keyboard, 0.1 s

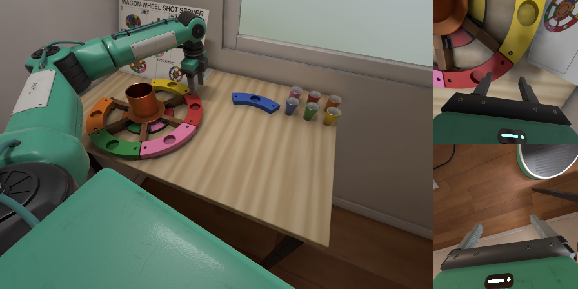R 548 349 -81, 0 100 0, -85 0 52, 110. L -77 446 658, 0 100 0, 39 0 92, 61. Base. Head 32 50. Camera 1318, 0 77 64, 100 0 0

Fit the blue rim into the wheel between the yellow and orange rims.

L> d24 f2 s6 z9
